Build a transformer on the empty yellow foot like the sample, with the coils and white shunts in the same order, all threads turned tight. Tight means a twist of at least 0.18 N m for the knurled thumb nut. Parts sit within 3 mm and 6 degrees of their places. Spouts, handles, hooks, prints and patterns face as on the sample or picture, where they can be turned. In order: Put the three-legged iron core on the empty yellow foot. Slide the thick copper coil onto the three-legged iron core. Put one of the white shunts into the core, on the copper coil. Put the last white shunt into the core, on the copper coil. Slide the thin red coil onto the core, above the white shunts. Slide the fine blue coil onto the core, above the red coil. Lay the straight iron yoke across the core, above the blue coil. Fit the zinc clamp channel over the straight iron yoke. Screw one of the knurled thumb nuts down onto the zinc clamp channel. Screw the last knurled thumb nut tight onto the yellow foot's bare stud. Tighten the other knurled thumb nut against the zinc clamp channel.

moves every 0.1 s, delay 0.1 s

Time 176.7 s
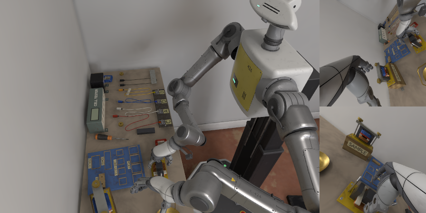C545 R499752403490599498402489482048t511507634i517594636m507547580r489543571e526716501 L492694328456587476560509421104t509510633i525388635m506387635r489387631e610669300

R498492557500490511500t500504500i500495500r500500499e490493564
R499494556500489511500t500501500i500500499m500500501r501500500e494489566
R499495556500489511500t500506500i500496500m500500499r500500499e499486568
R499496556500489511500t500499500i500503500m500500501r500500501e503483569
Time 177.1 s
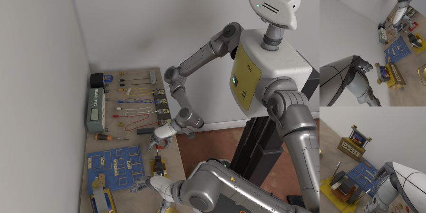C545 R498748426474596495409474467045t512508634i516593635m507547580r490543571e523712528 L491694329456587476560509421104t509510633i525388635m506387635r489387631e610669300

R499497557499489511500e507479570
R497496557499489511500e511474570
R496497557500489510500e515469568
R494497557500489508500e518464565
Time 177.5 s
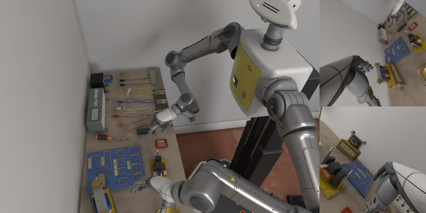C545 R496746449460591489421459454047t512508634i516594636m507547581r489543571e528701558 L492694329456587476560509421104t509510633i525388635m506387635r489387631e610669300

R492498556500490506500e519459560
R489499556501490504500e521456555
R486499555502489503500e522454548
R484500554503489501500e522454541
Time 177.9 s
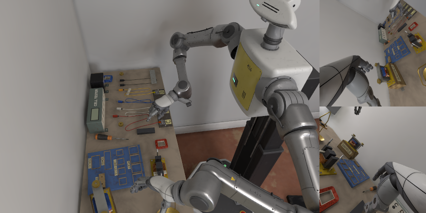C545 R491745472454587484433454442047t512508634i516594636m507547581r489543571e537684581 L492694329456587476560509421104t509510633i525388635m506387635r489387631e610669300

R481500553503490498500e521456533
R479501552503491496500e520462526
R476502550504491494500
R474502549505491493500
